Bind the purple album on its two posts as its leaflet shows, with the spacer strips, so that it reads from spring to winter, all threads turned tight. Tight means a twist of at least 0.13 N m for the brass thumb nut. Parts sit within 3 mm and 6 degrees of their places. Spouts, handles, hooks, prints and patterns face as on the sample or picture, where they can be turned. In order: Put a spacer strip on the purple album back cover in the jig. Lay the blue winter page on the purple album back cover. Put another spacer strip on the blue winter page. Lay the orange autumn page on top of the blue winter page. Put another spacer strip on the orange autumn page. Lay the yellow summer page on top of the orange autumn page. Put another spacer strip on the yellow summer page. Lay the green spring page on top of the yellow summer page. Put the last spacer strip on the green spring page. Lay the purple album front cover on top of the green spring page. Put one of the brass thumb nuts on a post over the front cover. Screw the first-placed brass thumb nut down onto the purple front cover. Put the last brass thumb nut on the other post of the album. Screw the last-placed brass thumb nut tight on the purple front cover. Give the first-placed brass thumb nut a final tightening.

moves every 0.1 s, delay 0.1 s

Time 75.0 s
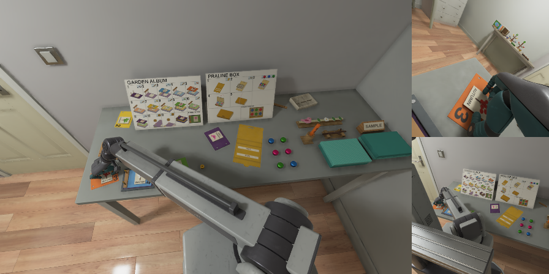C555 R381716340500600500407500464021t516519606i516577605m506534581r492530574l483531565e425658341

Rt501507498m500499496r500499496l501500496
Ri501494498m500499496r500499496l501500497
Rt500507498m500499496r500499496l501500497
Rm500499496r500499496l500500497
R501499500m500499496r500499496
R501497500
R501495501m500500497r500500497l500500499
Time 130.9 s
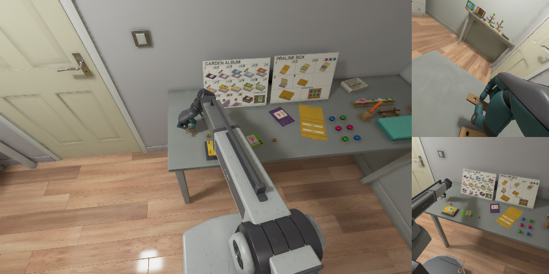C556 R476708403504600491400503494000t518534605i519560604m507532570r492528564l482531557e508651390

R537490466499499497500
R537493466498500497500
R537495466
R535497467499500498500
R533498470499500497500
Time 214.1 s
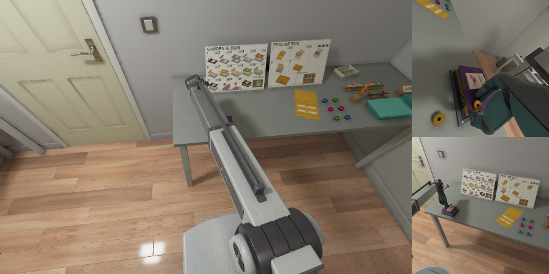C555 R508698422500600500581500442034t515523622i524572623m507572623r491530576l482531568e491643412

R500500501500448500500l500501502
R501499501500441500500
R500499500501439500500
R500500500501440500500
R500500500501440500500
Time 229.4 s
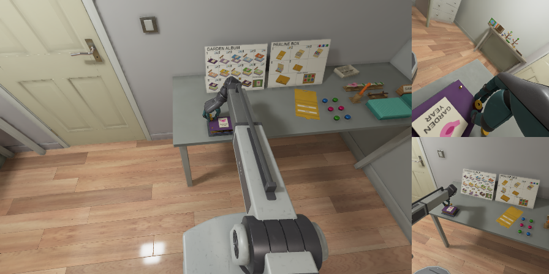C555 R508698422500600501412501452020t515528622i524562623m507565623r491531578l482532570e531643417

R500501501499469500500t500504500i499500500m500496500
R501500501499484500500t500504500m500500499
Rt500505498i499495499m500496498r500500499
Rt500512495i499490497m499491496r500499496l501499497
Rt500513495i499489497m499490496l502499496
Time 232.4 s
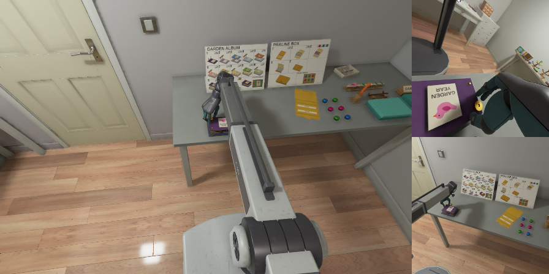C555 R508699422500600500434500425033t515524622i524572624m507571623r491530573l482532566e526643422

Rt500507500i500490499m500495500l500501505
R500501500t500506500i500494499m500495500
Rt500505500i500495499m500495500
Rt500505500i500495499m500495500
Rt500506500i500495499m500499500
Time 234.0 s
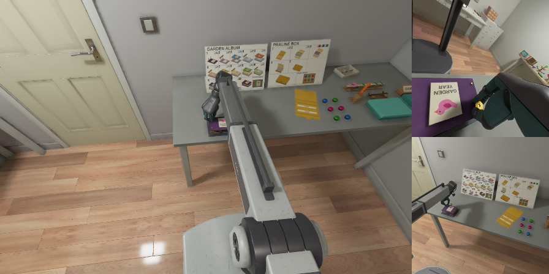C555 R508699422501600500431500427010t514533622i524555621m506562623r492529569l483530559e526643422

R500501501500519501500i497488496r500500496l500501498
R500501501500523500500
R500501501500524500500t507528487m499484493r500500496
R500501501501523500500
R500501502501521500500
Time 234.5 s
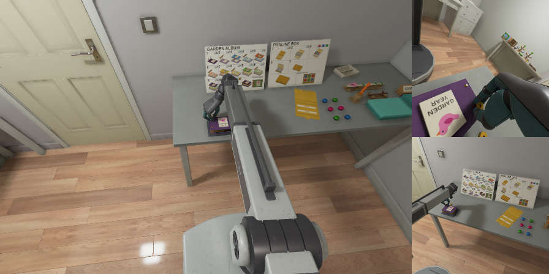C555 R508699422500600500410500456007t515535621i522552620m507563623r492529565l483531556e533643414

R500501501500520500500i499493497m499482491
R500501502500520501500
R501502502500520500500
R501501501500518500500i499495498m496481491
Rt508526487i499496498m495479490
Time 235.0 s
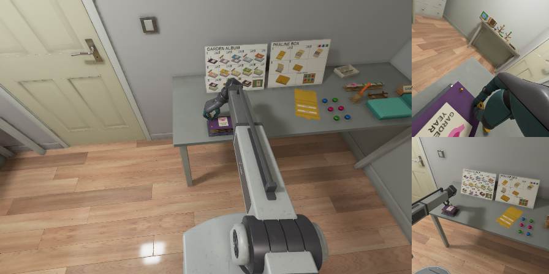C555 R508699422500600499401500489006t512536621i523550620m509564623r492528565l483531556e536643406

R500501502501504500500
R500501502
Rt507525488m503480491
hold
R501501502500499500500t504516493i499497499m503487494
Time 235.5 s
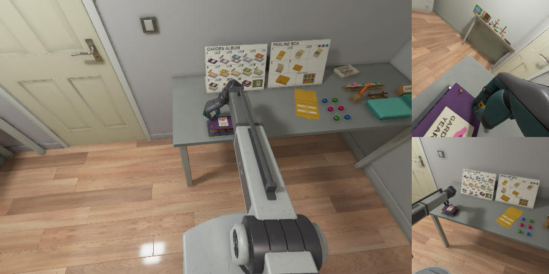C555 R508699422500600500400500492005t514537620i523550620m503564623r492528565l483531556e536643404

R501501502500497500500t501504499i500499500m499497499r500500499
R500500502500495500500t499500500i500499500m497500500r500500501
R500500502500494500500t499499500i499500500r499500500
R500500501500493500500i499500500m499500499r500500499
R501500501500493500500t500499499i500501500m499501499r500500499
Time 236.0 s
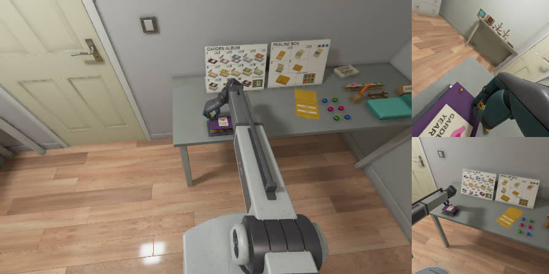C555 R508698422500600500401500484009t514534621i523552620m501565623r491528565l483531556e536643407

R501500501500493500500t500497499i500503501m499504499
Rt500492500i501511502m501507500r500500503l500500505
R500500502500497500500t501490501i500518502m503510500r500501506
Rt501492501i500522501m503508500l500501509
R500500501t501496501i499518499m503504500l500500505
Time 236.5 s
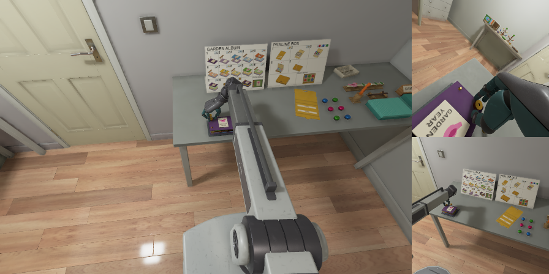C555 R508698422500600500403500477033t515525621i523570624m502575623r492529571l483531562e536643409

Rt500498501i500504499m503500500r500501503l500500506
Ri500496499m503498500r500501503l500500505
Rm502497500r500501503
R500500500500497500500r499501503
R500500500500488500500m500498500l500501502
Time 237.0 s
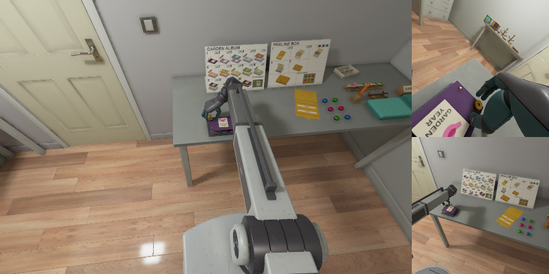C555 R508698422500600500403500476035t515523622i523572623m506573623r492531576l482531568e535643409

R500500501500477500500m500499500l500501502
R500500501500466499500r500500501
R501500501499463499500l500501502
R501501500499468500500
R500501500499477500500t500503500i501499500m500498500
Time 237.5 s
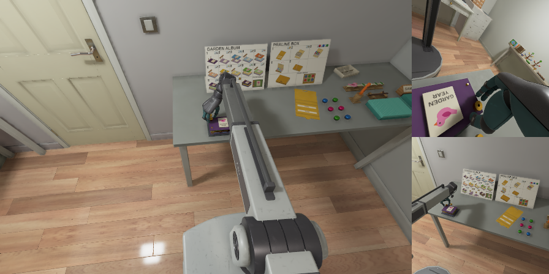C555 R508698422500600500429500430034t515523622i523572623m506572623r491531579l482532570e528643420

R500501500500488500500t500505500i501496500m500495500
Rt500505500
Rt500505500i500496500m500495500
Rt500505500i500496500m500495500
Rt500505500i500496500m500495500
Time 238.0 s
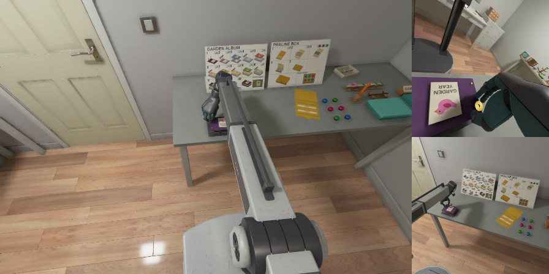C555 R508699422500600500436500423023t515528622i524567623m506565623r491531579l482532571e526643422

Rt500505500i500496500m500495500
Rt500505500i500496500m500495500
Rt500506500i500496500m501500500
Rt500501499i500496499m500501499
Ri500495499
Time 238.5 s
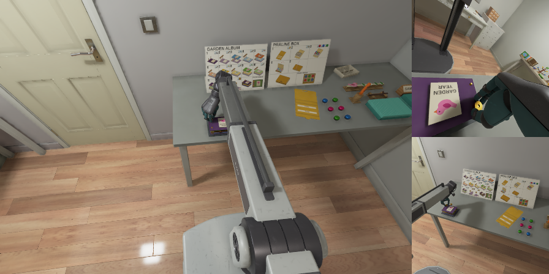C555 R508698422500600500436500423015t515532623i524561622m507563623r491531579l482532571e526643422

Ri500497499
Ri500499500
Rt501509497i499501500m500497499r500500498l501500499
Rt502520493i498495499m500491497r500499496l501499497
Rt504529487i497489496m499486494l502499496
Ri498488496m499486494r500499496l502499496
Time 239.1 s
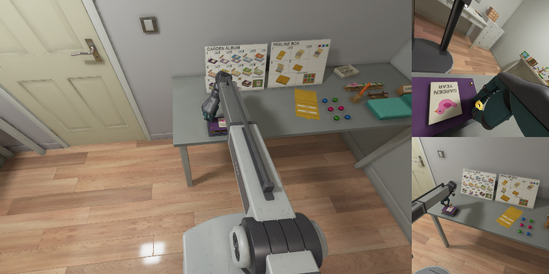C555 R508699422500600500436500423011t515534621i523559622m506562622r491530576l482531568e526643422

Rt503528487i498487496m499485493r500499496l502500496
Rr500499496l501499496
Ri498488496r500499496l501499496
R500500501i498489496r500499496l501499496
R500500501500503500500r500499496
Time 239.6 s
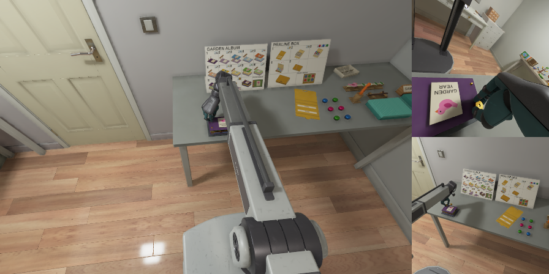C555 R508699422500600500436500423010t515535621i524557622m506562622r492529571l484530562e526643422

R500500501500507500500r500499496l500500498
R500500500500514500500m499484493r500499496
R500500500500520500500
R500501501500523500500r500500496l500501499
R499501501500524501500
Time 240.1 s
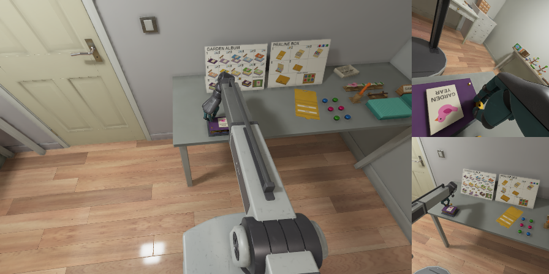C555 R508699422501600500421500439010t513535621i524557621m506563623r492528567l483530558e530643418

R499500501500523501500
R499500501500521500500
R500501501500520500500t509527487i498491497m500482492r500501498l501500500
R500500501500519500500
R500500501501520500500
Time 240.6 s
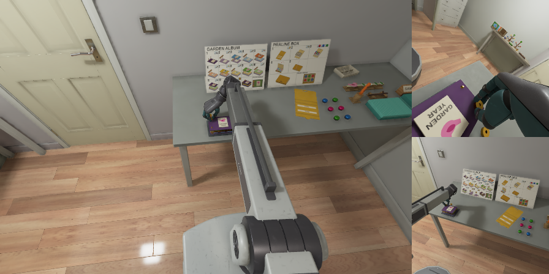C555 R507699422500600499404500473009t509536621i524556621m505563623r492528565l483531557e535643409

R499500502501518500500t512527487m500481491r500500498
hold
R500500502500504500500t514527487
hold
Rt515527487m498480490
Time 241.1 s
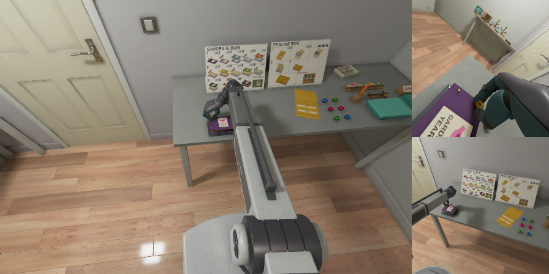C555 R507699422500600500400500492009t509536621i524555621m508564623r492528564l483531556e536643405

R500500501500499500500t511518493i498495498m498487494
R500500501500497500500t502505499i499499500m499497499r500500499
R500500501500495500500t499500500i499500500m499500500r500500501l500500501
R500499501500494500500t500499500i499500500m500501500r499500500l499500500
R500499501500493500500i500501500r500500499l500500499
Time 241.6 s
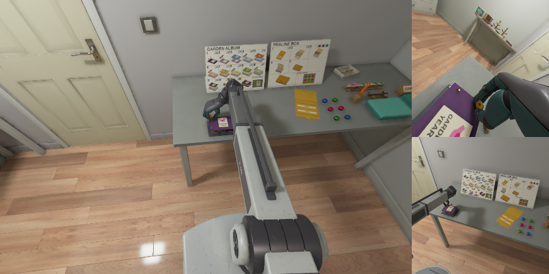C555 R507699422500600500401500487012t508534621i525557622m508565623r492528565l483531556e536643406

R500499502500493500500t501500499m500501499r500500499l501500500
R500499502500494500500t500497499i500503500m500503499l501500500
R500500501500496500500t503493500i500512501m500507500r500500503l500500502
R501500501500497500500t505490500i500517500m499509500r499502506l499500509
Rt505492501i499516499m499506500r499502508l499500507
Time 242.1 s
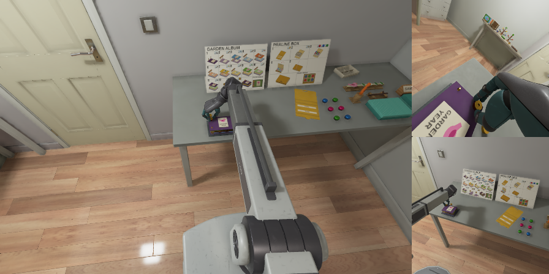C555 R507698422500600500403500477029t511527621i525568623m507572623r492529568l483531559e535643409

Rt503496501i499505499m499502500l500501509
R500500500t502499501i499499500m499498500r500501503l500501505
Rr500501503l500502504
R500500500500497500500m500498500r500501503l500501504
R501500500500488500500i500499500l500501502
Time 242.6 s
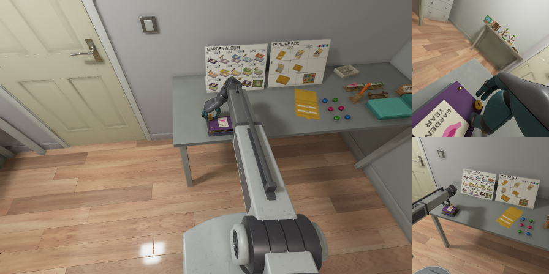C555 R507698422500600500403500477035t515523622i524573623m506573623r491531575l482532567e535643409

R501500500500477500500r500500502l500501502
R501500501500467500500l500500502
R500500501500463500500
R500500501499467499500l500500501
R500501500499476499500t500503500m500497500
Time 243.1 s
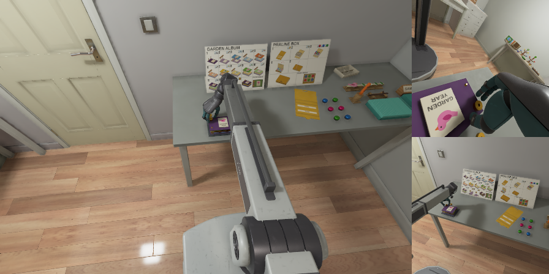C555 R507698422500600500425500434034t515523622i524572623m506572623r491531578l482532570e528643420

Rt500505500i500497500m500495500
R501501500500497500500t500505500m500495500
Rt500505500i500497500m500495500
Rt500505500i500497500m500495500
Rt500505500i500497500m500495500
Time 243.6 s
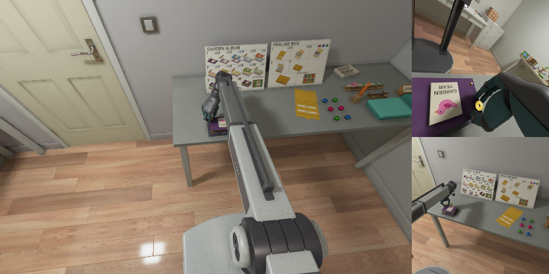C555 R508699422500600500436500423025t515528622i524569623m506566623r491531578l482532570e526643422

Rt500505500i500497500m500495500
Rt500505500i500497501m500499500
Rt500506499i500497500m500500499
R500501501t500501499i500495499
Ri500495499
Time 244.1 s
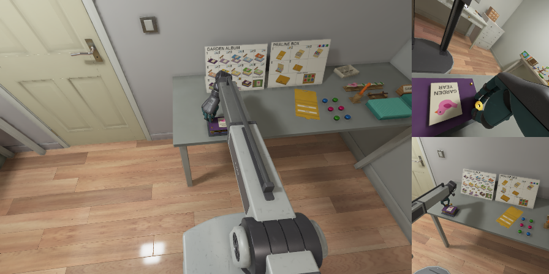C555 R508699422500600500436500423017t515532623i524564623m507564623r491531578l482532570e526643422

hold
Ri500499500
hold
Ri500499500
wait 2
Ri500498500
hold
Rt500502500i500502500
Rt501513496i499496499m499494498r500499497l501500499
Rt503523490i498490497m499489495r500499496l501499496
Rt504528487i497486496m499486494r500499496l502499496
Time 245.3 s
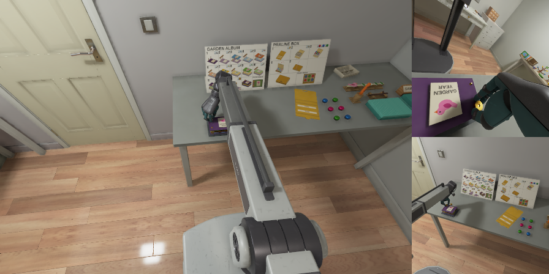C555 R508699422500600500436500423013t515533622i524559622m506563622r492531577l482532569e526643422

R500500500t503526487r500499496l502499496
Rt503527488i498488496m500485494r500499496l502500496
Rr500499496l501499496
Rr500499496l501499496
R500500500500502500500t502527487m499484493r500499496l500499496
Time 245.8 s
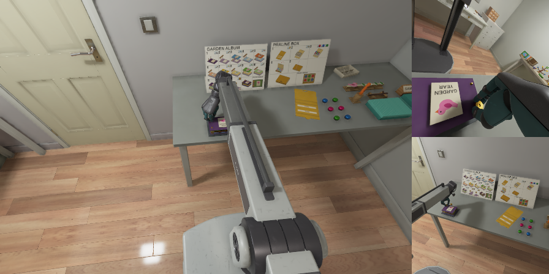C555 R508699422500600500436500423009t516535621i524556622m507562623r492529572l484531562e526643422

R500500500500506500500r500499496
R500500500500514500500r500499496
R499500501500520500500i498490497r500500496l500501499
R499500501500523500500
R500501501500524501500
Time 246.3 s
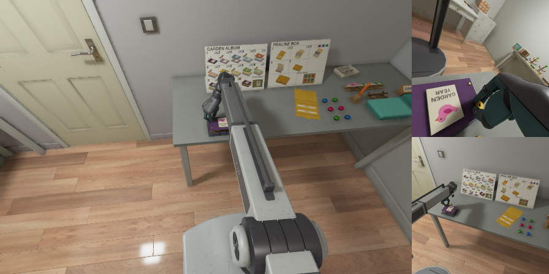C555 R507699422501600500421500438009t514535621i524555621m508563623r492528567l483530558e530643418

R500501501500523501500t505527487i497493497m498482491r500500497l501500499
R499501502500521500500
R499501502501520500500t509527487m497480491
R499501503501520500500
R499501503501520500500t512527487m496479490r500501498
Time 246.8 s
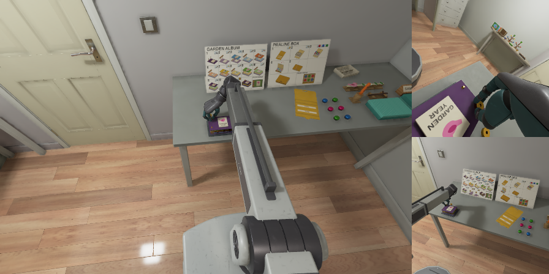C555 R507699422500600500404500472008t509536621i523554621m509564623r492528565l484531556e535643409

R499501504500518500500
R500501503500511500500t514528486i499495498
R500501503t515528486m494478489
hold
Rt516528486m497478489
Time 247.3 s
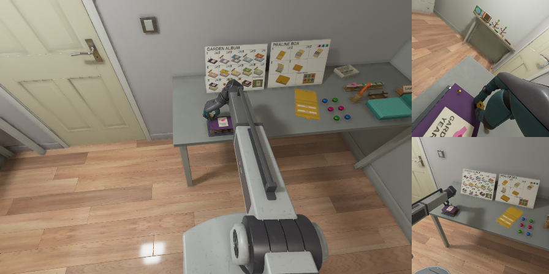C555 R507699422500600499400500492007t511536621i523555621m500561622r492529564l484531556e536643405

Ri498493498m505487494
Rt509519492i498494498m504491496l500500501
R500501501501498500500t500505498i499498499m500498499r500500499l500500501
R500500501500495500500t497500500i500499500m498500500r500500501l501500500
R500500501500494500500t498500500r500500501l501500500
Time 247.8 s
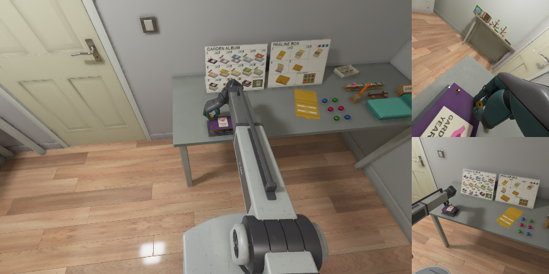C555 R507699422500600500401500490010t513534621i524557622m501561622r493529564l483531556e536643406

R500500502500493500500t499500500i499500500m499501500r500500499
R500500501500493500500t499500499i499500500r500500499
R500500502500493500500t500497499i500504501m499505500r500500502l500500502
R501499501500495500500t502493499i500512501m502509500r499501506l499500505
Rt503489500i500515500m503512500l499501510
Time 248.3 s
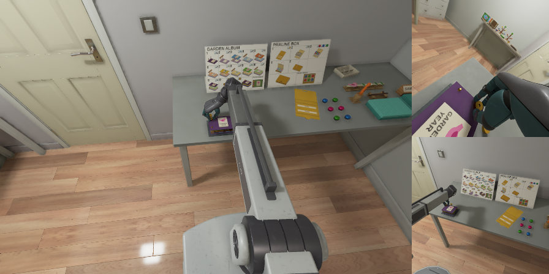C555 R507698422500600500402500478017t512531621i524561622m499565622r493529566l484530557e535643409

R501500500t503492501i499513500m505509501l499501507
Rt501497501i500505500r500501503
Ri500499500m503501500r500501503l500501502
Rt500501500i500498500m502499500l500501502
R500500501500497500500m501498500r499501503l500501502
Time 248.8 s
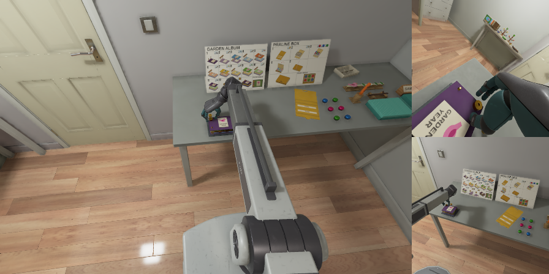C555 R507698422500600500403500477036t515523622i524572623m506575623r492531574l482532565e535643409

R500500501500487500500m501497500r499501503l500501502
R501500500500476500500l500501502
R501500500500467500500m500499500r500500502l500500502
R501500500500463500500r500500502l500500504
R501500501499468500500
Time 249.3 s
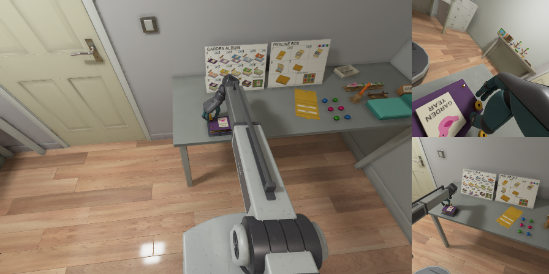C555 R507698422500600500417500444034t515523622i523572623m506572623r491531577l482533568e530643418

R500501501499477499500t500502500i500497500m500497500
R500501501500488499500t500504500i500494500m500495500
R500501500500496500500t500504500i500494500m500495500
Rt500504500i500494500m500495500
Rt500504500i500494499m500495500
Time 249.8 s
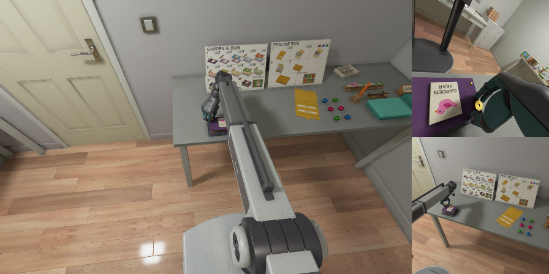C555 R508699422500600500437500423026t515526622i523566623m506567623r491532579l482532570e526643422

Ri500494499m500495500
Rt500504500i500495499m500495500
Rt500505500i500498500m500500499
Rt500505500m500500499
Rt501500500i500499500
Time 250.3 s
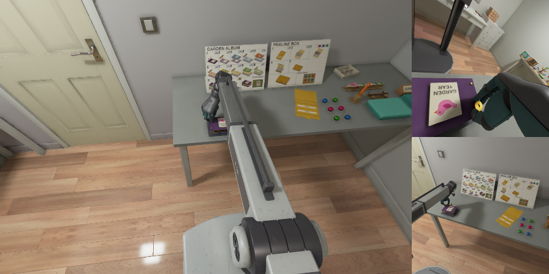C555 R508699422500600500436500423016t515531622i524560622m506564623r491532579l482532570e526643422

Rt500499500i500497499
Ri500496499
Rt500504499i500499500
Rt502515495i499495499m500493498r500499497l501500498
Rt503526489i498490497m499488495r500499496l501499496
Rt504529486i497486495m499486493r500499496l502499496
Rt504528487r500499496l502499496
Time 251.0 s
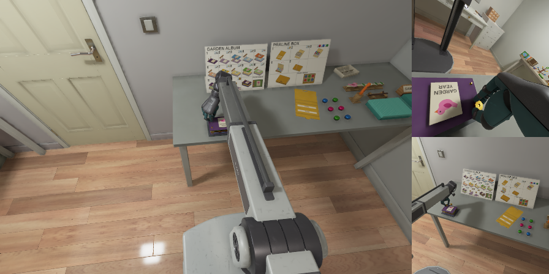C555 R508699422500600500436500423011t515534621i524557622m506563622r491531576l482532567e526643422

Rt504528487m500486494r500499496l502500496
Ri497487495r500499496l501499496
Rr500499496l501499496
R500500500500501500500r500499496l500499496
R500500500500503500500r500499496
